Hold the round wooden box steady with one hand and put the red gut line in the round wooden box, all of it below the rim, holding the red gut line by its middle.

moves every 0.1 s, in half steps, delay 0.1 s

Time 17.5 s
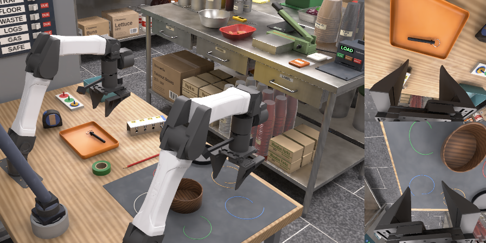C530 R539691485498600499428500570075 L432693588499600499428500569075

hold
R495500504500494500500
R486502509502486499492
R469504520504470500500
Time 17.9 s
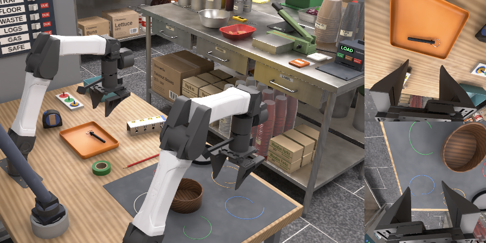C530 R539691486498600499428500569075 L432693588499600499428500569075

R450506532504452500493
R433506544506436500500
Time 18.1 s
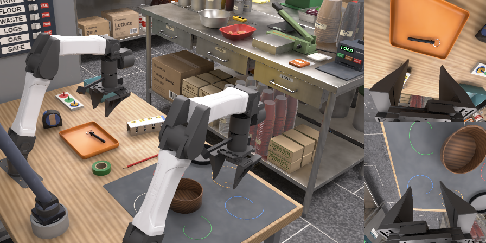C530 R537692487498600500423499564067 L432693588499600499428500569075

R425506550508426499493
R420506549511422500500
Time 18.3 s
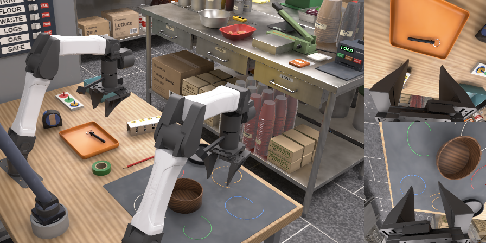C530 R532693491498600501413498550060 L432693588499600499428500570075

R418508550511420500493
R418508550511418500500
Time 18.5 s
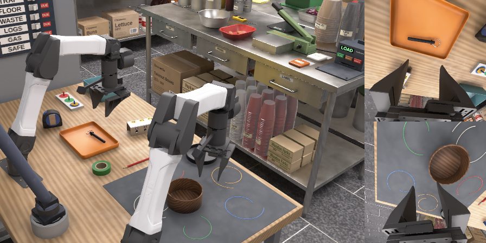C530 R525693495497600503404497529053 L432693588499600499428500569075

R419508552510418498493
R423508551510418498500
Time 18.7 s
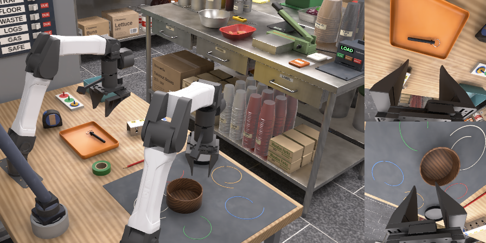C530 R518694500496600505400496505046 L432693588499600499428500569075

R430510546510418498493
R431514543513420499500
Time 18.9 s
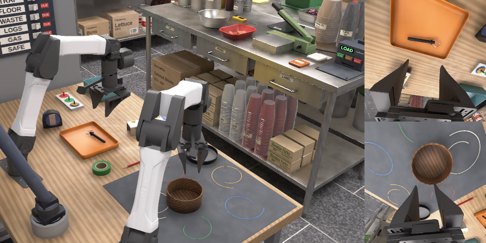C530 R511695505495600507402497481039 L432693588499600499428500569075

R431520543513422499492
R426532547511428500500
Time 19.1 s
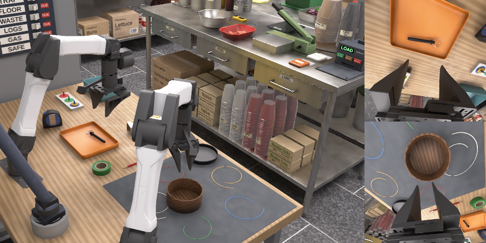C530 R506696509494599509409498458032 L432693588499600499428500569075

R420548554509432501496
R425556550507444502500
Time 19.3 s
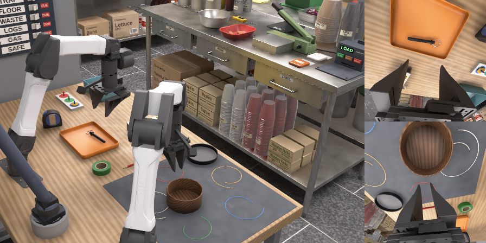C530 R500699513491599511421500439024 L432693588499600499428500569075

R441556537504456500500
R462540519502470499500
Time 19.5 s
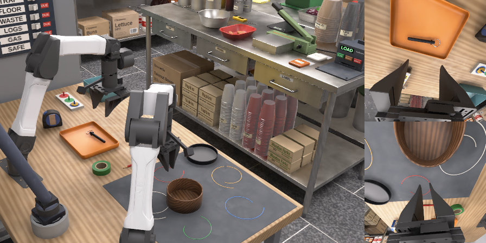C530 R493703518489599512433502426020 L432693588499600499428500569075

R479522508
hold
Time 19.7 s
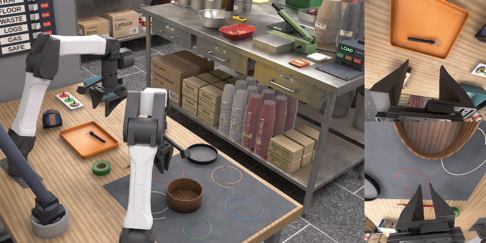C530 R490707520488599512441503420020 L432693588499600499428500569075

hold
R496508500
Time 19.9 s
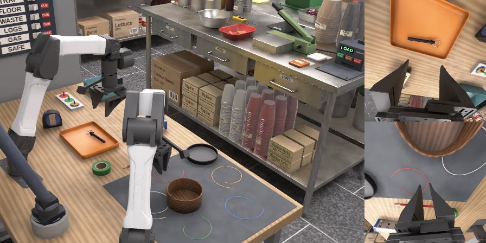C530 R489707521488599512442503418020 L432693588499600499428500569075

R492516501499498503500
R488524502
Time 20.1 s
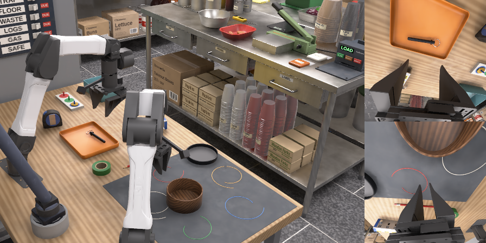C530 R488707521488599512442503418020 L432693588499600499428500570075

R485532506501498504500
R481536507
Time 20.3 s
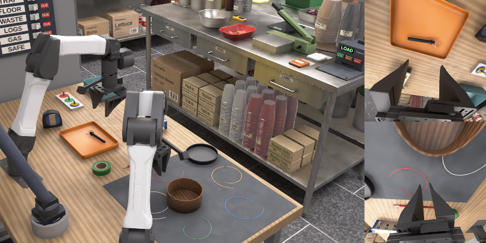C530 R488709521487598512443503418020 L432693588499600499428500569075

R485532506
R491526504
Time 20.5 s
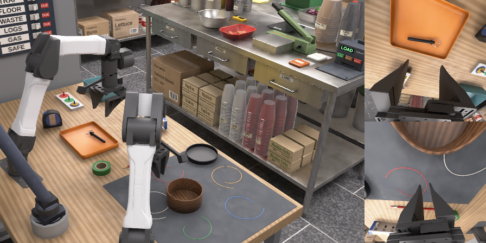C530 R486712522487598513443503418020 L432693588499600499428500569075

R494522502
R496520500
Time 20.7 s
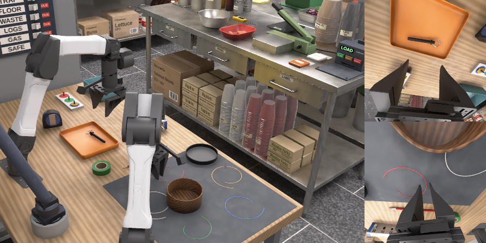C530 R486714522487598513443503418020 L432693588499600499428500569075

R496520500
R495520498
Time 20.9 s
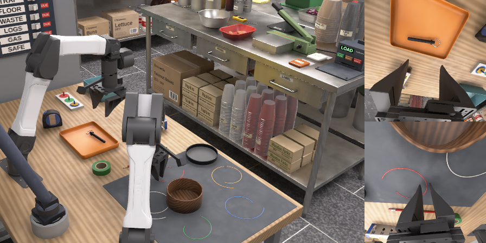C530 R486715522487598513443503418020 L432693588499600499428500569075

hold
hold
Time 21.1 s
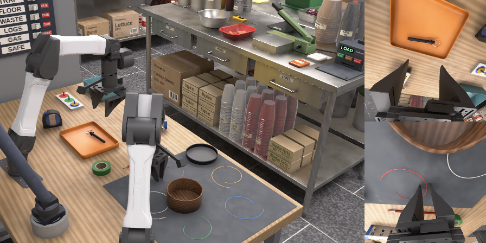C530 R486716522487598513443503418020 L432693588499600499428500569075

R497512497499500503480
hold
